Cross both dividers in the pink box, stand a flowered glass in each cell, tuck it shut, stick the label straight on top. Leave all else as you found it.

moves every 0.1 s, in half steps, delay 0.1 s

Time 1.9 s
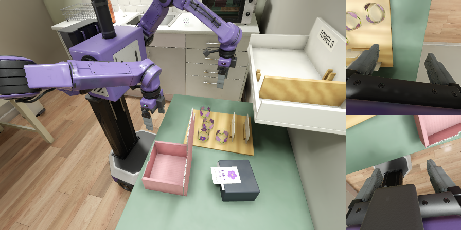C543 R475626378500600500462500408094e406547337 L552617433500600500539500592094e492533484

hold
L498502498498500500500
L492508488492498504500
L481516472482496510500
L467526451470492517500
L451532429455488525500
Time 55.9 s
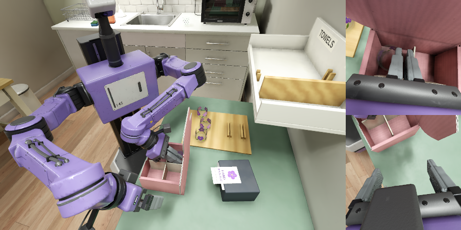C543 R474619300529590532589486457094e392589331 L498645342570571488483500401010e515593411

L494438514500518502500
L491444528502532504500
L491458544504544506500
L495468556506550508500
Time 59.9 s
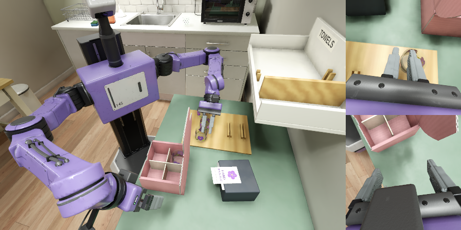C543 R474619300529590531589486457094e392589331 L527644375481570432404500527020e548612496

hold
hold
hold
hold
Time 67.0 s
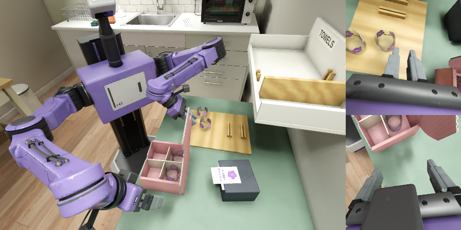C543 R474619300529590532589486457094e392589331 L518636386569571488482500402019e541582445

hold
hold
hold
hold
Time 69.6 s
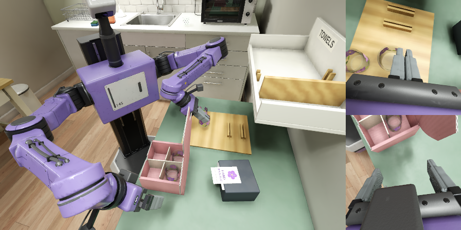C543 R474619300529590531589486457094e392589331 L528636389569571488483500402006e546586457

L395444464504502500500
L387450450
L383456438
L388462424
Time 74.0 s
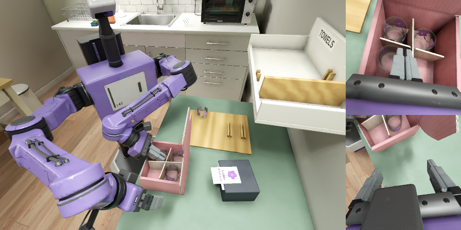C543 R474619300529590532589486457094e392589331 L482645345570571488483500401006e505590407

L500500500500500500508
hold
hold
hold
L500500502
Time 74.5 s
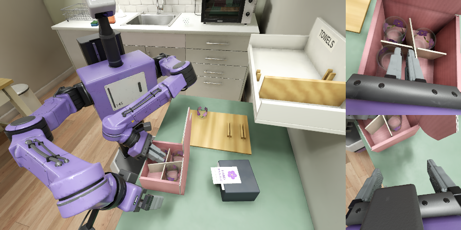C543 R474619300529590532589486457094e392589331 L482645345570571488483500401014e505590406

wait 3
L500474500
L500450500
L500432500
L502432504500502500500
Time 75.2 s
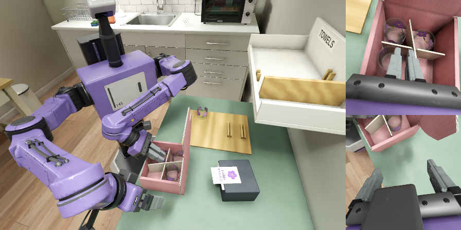C543 R474619300529590532589486457094e392589331 L482642345570571488483500401014e505588407

L514448522502516504500
L529466541502530510500
L539482557502542514500
L545490567502546516500
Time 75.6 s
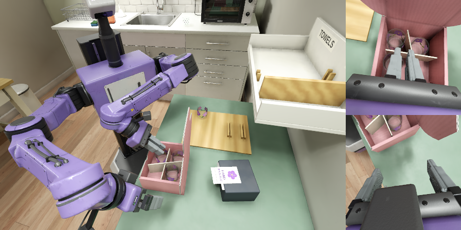C543 R474619300529590532589486457094e392589331 L483634347568572484477500403014e508583411

L547496569502548516500
L547498569502550516500
L547506569504550516500
L549512567504550516506
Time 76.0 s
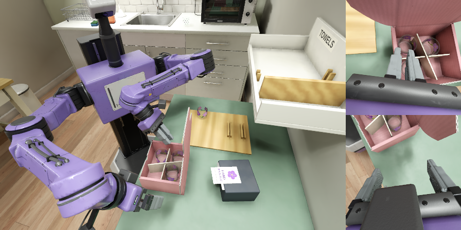C543 R474619300529590532589486457094e392589331 L490632357555578469453498412014e528585423

L551518565502550516500
L551520561502550516500
L555522559500550514500
L559522555500550514500
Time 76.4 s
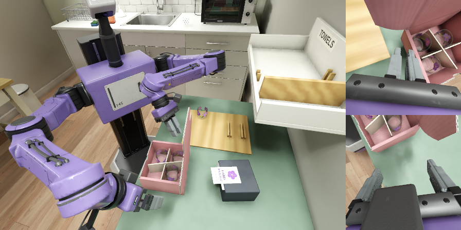C543 R474619300529590532589486457094e392589331 L498635367538582458432494427014e543594441

L567520551500550512500
L573516547498552510500
L579510544496552508500
L585506544494552506500
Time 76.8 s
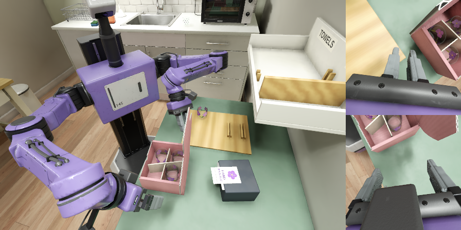C543 R474619300529590532589486457094e392589331 L507638375520584450415489448020e551604465

L585500550492550504500
L583498558490550502500
L577494570486550498500
L572492581484550496500
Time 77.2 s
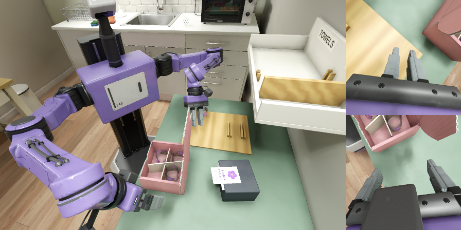C543 R474619300529590532589486457094e392589331 L520638383503583444405485473020e550608490

L564492589482550492500
L556492597482550490500
L544492603482548488500
L534492609480548486500e400496614
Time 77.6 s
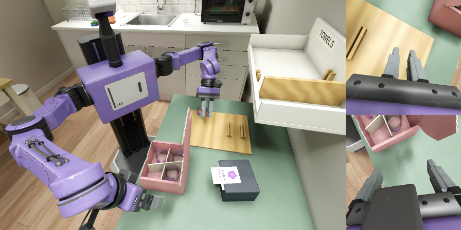C543 R474619300529590532589486457094e392589331 L530637396489578438401487501020e540609512

L522494614480548484500
L512496612480544484500
L506498584486534486500
L501498550492520492500
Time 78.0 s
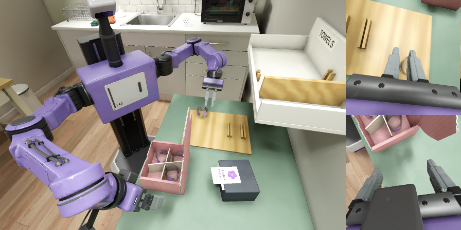C543 R474619300529590532589486457094e392589331 L535636413479572434403496526020e524609529

hold
hold
hold
hold
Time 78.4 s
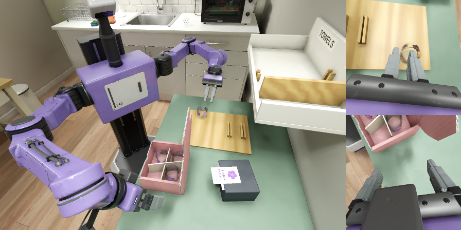C543 R474619300529590532589486457094e392589331 L535636419476571433406500534020e518609533

R502504516498514508500 L494514488
R507510532498528516460e480492500 L492528476
R509514546496540522460 L487540466
R509516554496546522460 L487542464
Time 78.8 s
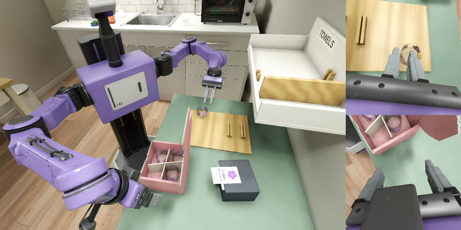C543 R475620302527592529586490451071e391588331 L534638417476571434406500534020e519609532

R507518558494548522464 L489532472
R503522560494548522500 L492520482500500500480
R501522562494548522500 L496510492
R501524562494548522500
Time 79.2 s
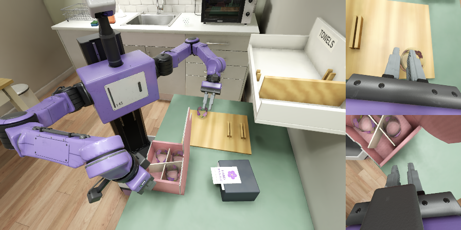C543 R476623311522596520572498431020e387585332 L533643413476571434406500534006e523609530

R501524564494550522500
R499526564492550522500e500470514
R499528566492550520500
R497528566492548520500
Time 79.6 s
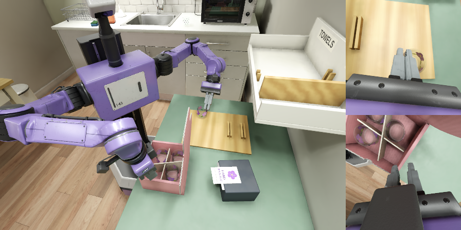C543 R476627321515598511551502414020e386579334 L533643413476571433406500534005e523609530

R497530566492548518500
R495532566492550518500
R493536566492550518500
R491540562492548518500
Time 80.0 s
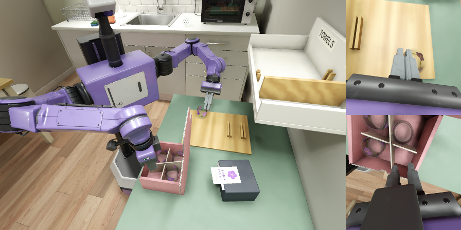C543 R475631331507600504527502404020e387574337 L533643413476571433406500534005e523609530

R493546546494536514500
R495552526e516502502
R498558510
R498560502
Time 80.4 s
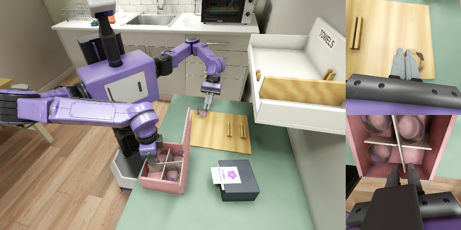C543 R474638338500600500509500400020e391570340 L533643413476571433406500534005e523609530

R500544500
hold
hold
hold
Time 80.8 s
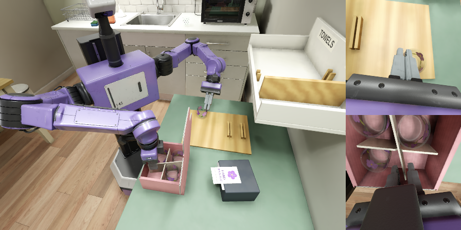C543 R474645338500600500508500400020e392573338 L533643413476571434406500534005e523609530

hold
hold
R500500500500500500480
hold
hold
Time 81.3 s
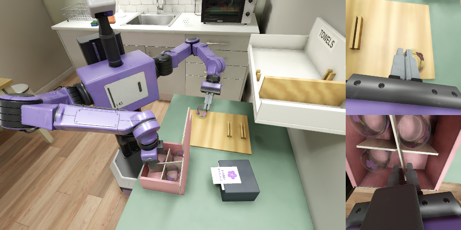C543 R474645338500600500508500400002e392573338 L533643413476571434406500534005e523609530

hold
R500500502500504500500
R500500504500514500500
R500500508500522500500 L500488498502498500500
R502500510500528500500 L500460494504494500500
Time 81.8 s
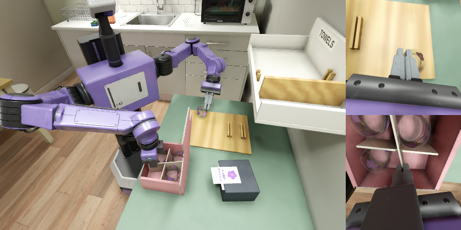C543 R474645338500600500507500400002e392573338 L533643413476571434406500534005e523609530

R502500512500532500500 L502436480508486500500
R500500514500532500500 L501426460516476500500
R500500512500528500500 L495430442520466500500
Re502496504 L486438426522460500500
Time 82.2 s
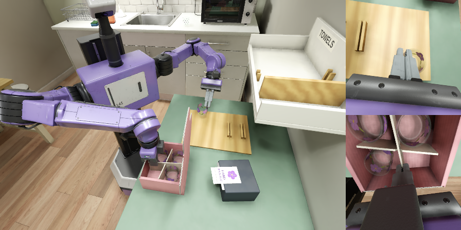C543 R474645340500600500491500400002e392570340 L533636410480573435404499529005e526609527

R500500502500510500510 L472444419520454498500
R500500500500504500508 L460448417516452496500
R498488500 L446452419510450496500
R500468500 L436458423506448494500
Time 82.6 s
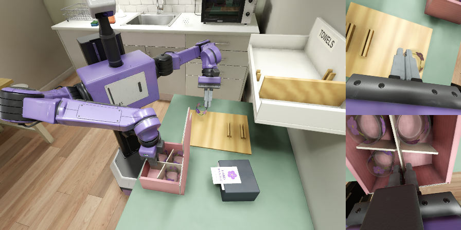C543 R474645341500600500483500401010e393569341 L530628399494581442400498507005e540608511

R500448500 L427466430504448494500e555480341
R500438500 L421474436500448494500
R500442490502492498500 L417480442498448494500
R503452474504478494500 L415488448494448494500
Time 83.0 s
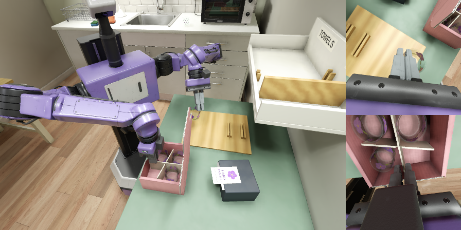C543 R474639341500600500483500402010e392567342 L520622388512583445402501480005e550605488

R505462456504464490500e480526478 L415492450492450492500
R507470444506454486500 L421496448490450492500
R505474440506450484540 L429498441488452492500
R505476440506450484540 L437500433486452494500
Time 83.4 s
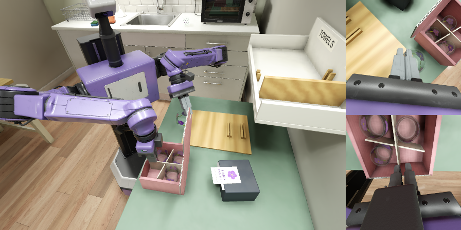C543 R475632336504600502497502400010e389569340 L507621379529581449411503455005e550597463

R505476442504450484540 L442502427486452494500
R503476442504452484540 L446502421488450494500
R503478442504452482540 L450502417490450494500
R501478442504452482540 L450504413490450494500
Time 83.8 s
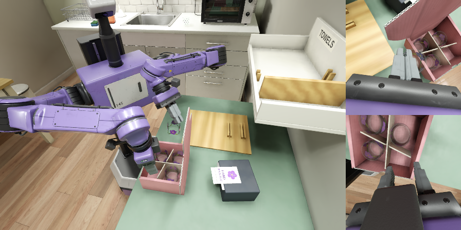C543 R476629327511599507524504403050e387575336 L498621369545576453426502433005e542588442

R501478442504450482528 L448504411492450494500
R501478444504450482500 L446504411494450494500
R499480446504450482500e504536484 L446504411494450496500
R497482446504452482500 L444506409496452496500
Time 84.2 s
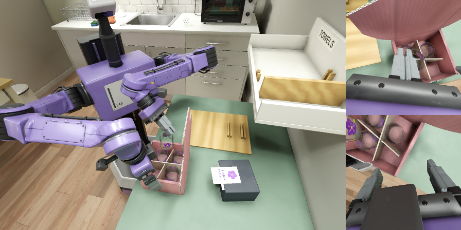C543 R476625318518597514549503413094e386579334 L491621355559573465447502415005e526582424

R495482448504452480500 L442506409496452498500
R495482448504452480500 L442506411496452498500
R495484450502452480500 L451504429496458498500
R493484452502452480500 L467502455
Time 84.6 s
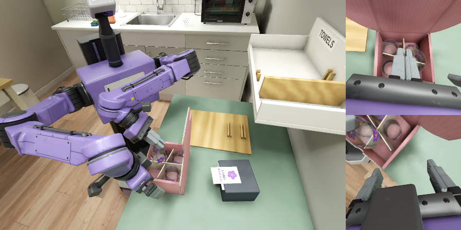C543 R476622310523595521570499428094e387584332 L483622341567571480471501404005e505580411

R493486454500452478500
R493486456502452478500 L496500494500496502500
R493490464500460482500
R494494476500474488500
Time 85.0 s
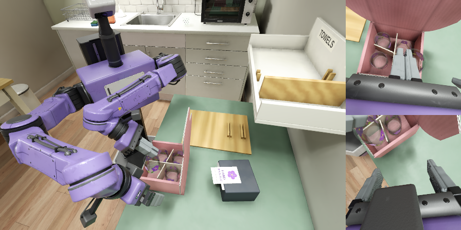C543 R475620303527592529585491448094e391588331 L478623335570570487483500402005e494582406

hold
L500500500
hold
L500500500
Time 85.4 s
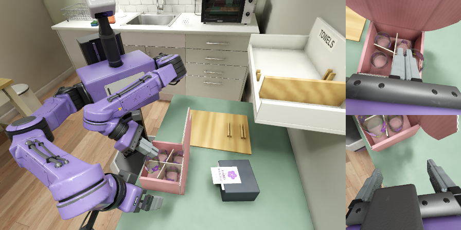C543 R474619300528590532590486458094e393589331 L478623335570571488483500401005e494582406

hold
L496504506
L490510518
L488520522
L490526518
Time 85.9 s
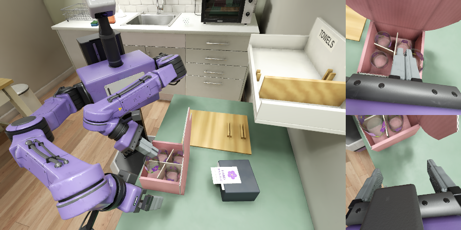C543 R474619300528590532590486458094e393589331 L478624336569571488483500402005e494582406

L494536510
L498546504
L498556502
L500562502
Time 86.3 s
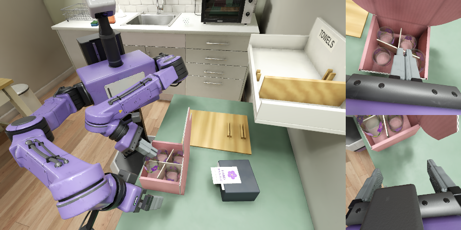C543 R474619300528590532590486458094e393589331 L477628338569571488483500401005e496584406

L502554500
L506538496
L512520492
L514508490
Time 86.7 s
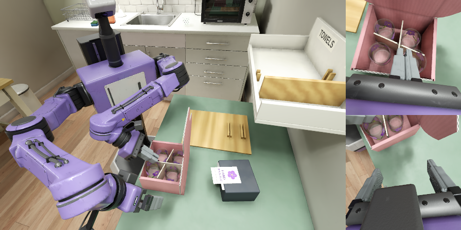C543 R474619300528590532590486458094e393589331 L477637338569571488483500401005e497589404

L516504490
L514504490
L512502492
L508502494
